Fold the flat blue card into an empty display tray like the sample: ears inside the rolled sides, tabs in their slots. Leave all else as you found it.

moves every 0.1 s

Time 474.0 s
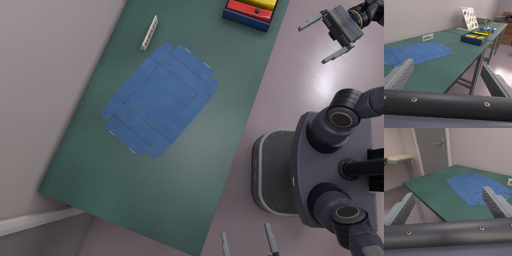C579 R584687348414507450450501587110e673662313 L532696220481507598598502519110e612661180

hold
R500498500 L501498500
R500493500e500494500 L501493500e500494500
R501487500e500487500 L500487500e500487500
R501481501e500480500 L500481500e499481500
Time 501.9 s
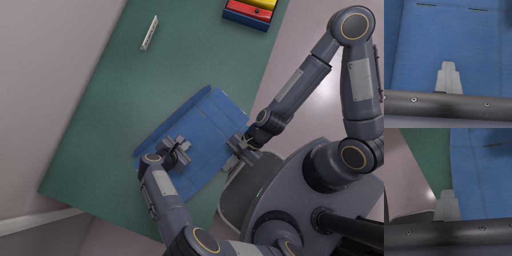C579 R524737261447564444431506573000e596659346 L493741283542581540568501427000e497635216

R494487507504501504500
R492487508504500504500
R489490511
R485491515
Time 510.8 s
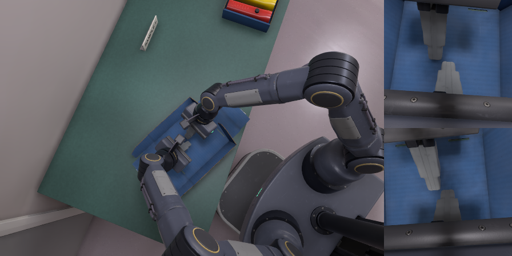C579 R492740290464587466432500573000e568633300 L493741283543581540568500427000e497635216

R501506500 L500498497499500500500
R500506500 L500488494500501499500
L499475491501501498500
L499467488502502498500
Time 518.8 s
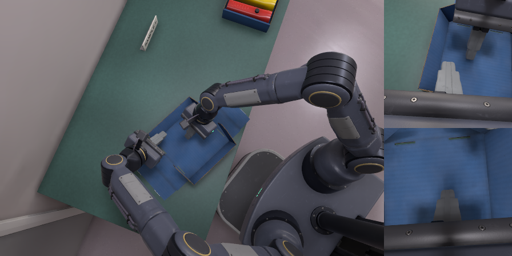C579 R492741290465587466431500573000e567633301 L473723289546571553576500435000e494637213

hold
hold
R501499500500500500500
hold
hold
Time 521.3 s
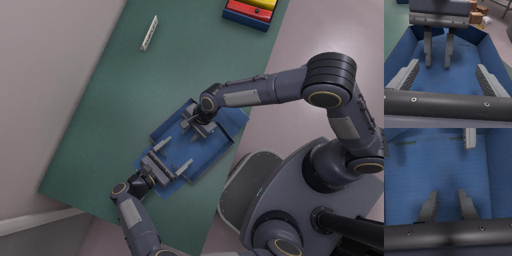C579 R492741289465587466431501573032e567633300 L487729278568535564568500427092e483649203

L512522510491500510500
L510522508490500510500
L508520506491500510500
L506517505492500508500
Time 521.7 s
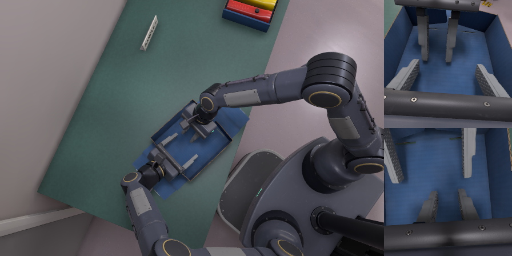C579 R492741289465587466431501573032e567633300 L491737281562552558568500427091e486646208

L504513503495500505500
hold
hold
hold
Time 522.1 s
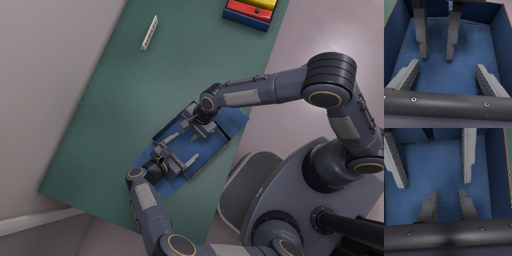C579 R492741289465587466431501573032e567633301 L492740282559559555568501427091e487644211

R501498500 L503504500
R501495501501501500500 L504505501
R501487501501505501500
R501481501500510501500 L503505500
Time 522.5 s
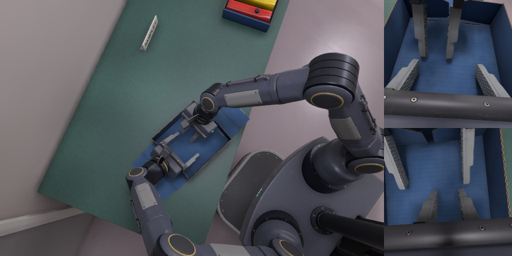C579 R492739290464587468433500574032e568632299 L492740283559559555568500427091e487644211

R502475503500514500500
R504473504500517500500
R508473508500519500500
R512476512500519500500
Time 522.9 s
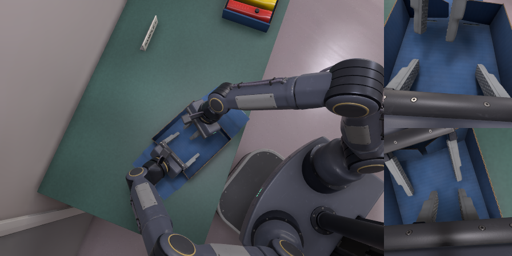C579 R494729292457587477452500588032e575624292 L492740283559559555568500427091e487645211

R517482516500519500500
R520489518500519500500
R523495520500519500500
R523498521500519500500
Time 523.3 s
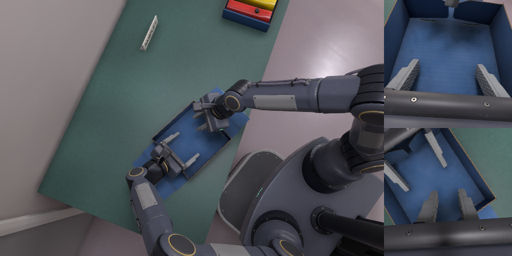C579 R502723299452587489477500597032e584618288 L492740283559559555568500427091e487645211

R523499521500519500500
R523499521500520500500
R523499520500519500500
R524500520500519499500
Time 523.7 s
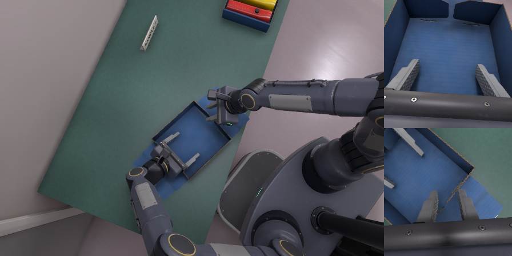C579 R511723307451587502504500600032e589615284 L492740283559559555568500427091e487645211

R524500521500519499500
R524500520501519500500
R523502520501519500500
R523503520500519500500
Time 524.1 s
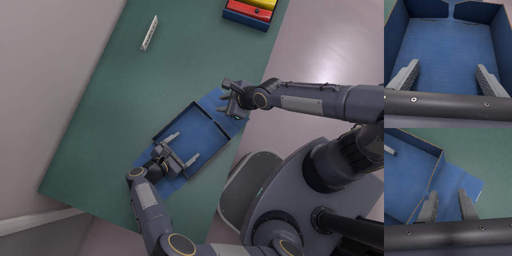C579 R521723315453587515531500595032e592614279 L492740283559559555568500427091e487645211

R523506521501519501500
R522509520503517502500
R521512519506516505500
R520514518508515507500
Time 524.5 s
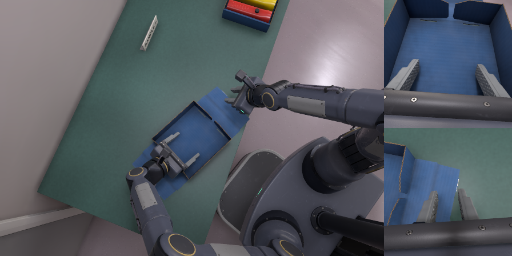C579 R529727323456585529553499584032e592614278 L492740283559559555568500427091e487645211

R518513515510515508500
R515511512510514508500
R511508508508512507500
R508506506506509506500
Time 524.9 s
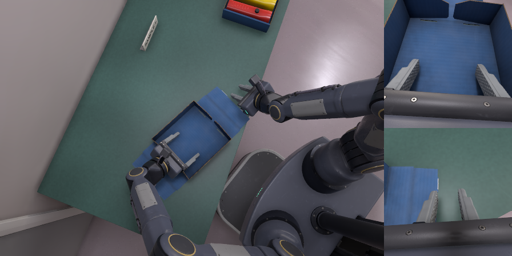C579 R536732329455575548569495572032e590616288 L492740283559559555568500427091e487645211

R504503503504506504500
hold
hold
hold
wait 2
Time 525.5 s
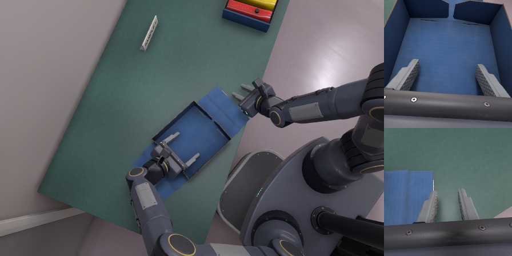C579 R537733329455572553573495568032e587617289 L492740283559559555568500427091e487645211

R500500500
R500501501
hold
R501500500
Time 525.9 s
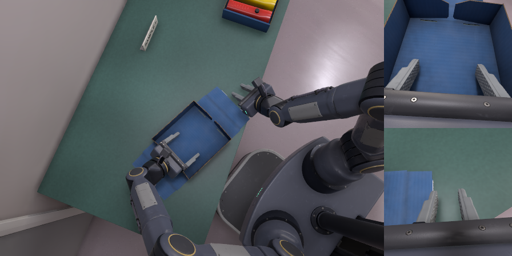C579 R536733330455572553573495568032e587617289 L492740283559559555568500427091e487645211

hold
hold
R500507499e494505509
R500514499e489509518
R501516500e487511520
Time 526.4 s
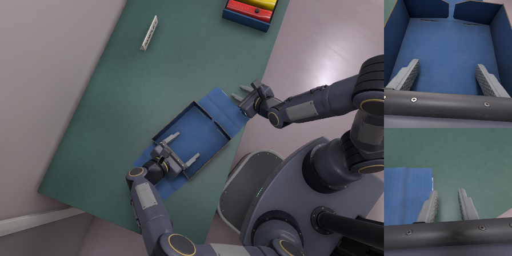C579 R536737329455572553573495568032e585619292 L492740283559559555568500427091e487645211

R501512500e490509516
R501510500e492508512
R500508500e494507510
Re496504507
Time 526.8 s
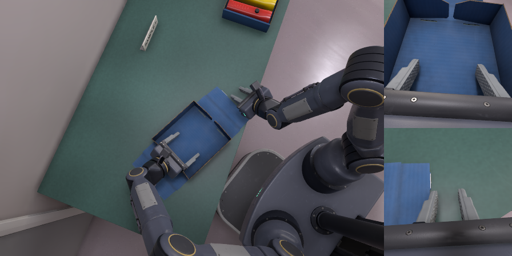C579 R536741330455572554573495568032e581622298 L492740283559559555568500427092e487645211

hold
hold
hold
R498500497
R495500494e499501499
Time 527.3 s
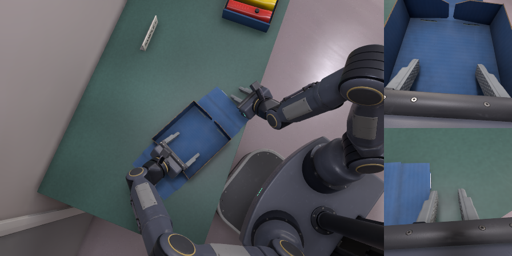C579 R536741329455572554573495568031e581623298 L492740283559559555568500427092e487645211

R495498494e502501502
R498496497e505499504
R498492498
R498490498
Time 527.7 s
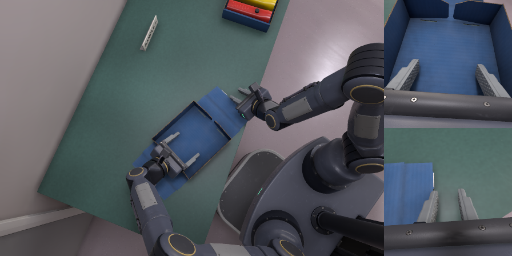C579 R535739329456572554573495568031e583622299 L492740283559559555568500427092e487645211

R501492500
R504499503
R504506503
R502509501
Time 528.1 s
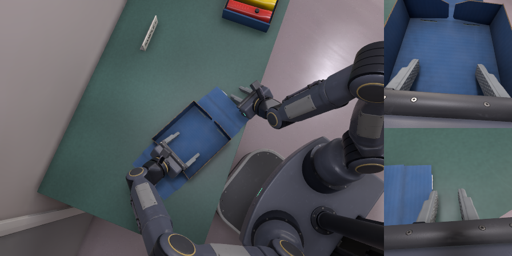C579 R536739329455572553573495568032e584622300 L492740283559559555568500427092e487645211

R498506497
R495502495
R496497495
R497493496498499502500
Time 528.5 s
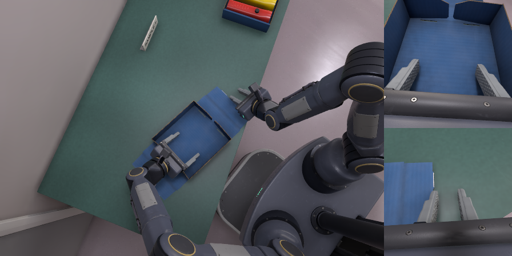C579 R535740329456572554573495568031e582623300 L492740283559559555568500427092e487645211

R496489496495499504500
R495489495491499506500
R494489494488499508500
R493491493486499509500e532498522
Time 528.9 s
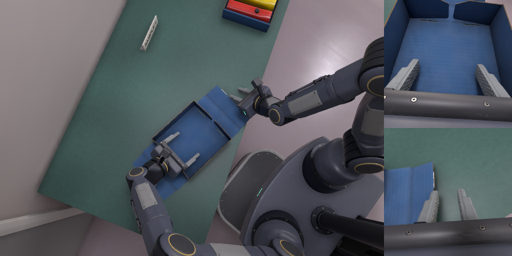C579 R534736328450573546573507568030e591620303 L492740283559558555568500427092e487645211

R490493490484499510500e532503529
R487495487483498510500e530509534
R484498484483497511500e525515538
R484500484482498511500e523521541
